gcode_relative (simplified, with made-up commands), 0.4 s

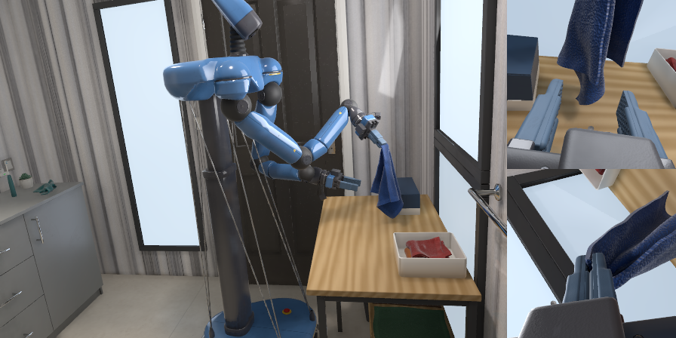R 572 72 351, 60 -51 -62, -46 40 -79, 4. L 465 94 168, 97 -10 -21, -10 -99 0, 56. Base. Camera 639 -1604 712, -34 91 -25, 94 32 -11

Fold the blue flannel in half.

T1 G91 G1 X0.0 Y0.0 Z0.0 A0.0 B0.0 C0.0 S4.1
T2 G91 G1 X21.7 Y-6.5 Z-2.8 A0.1 B1.9 C4.0 S48.6
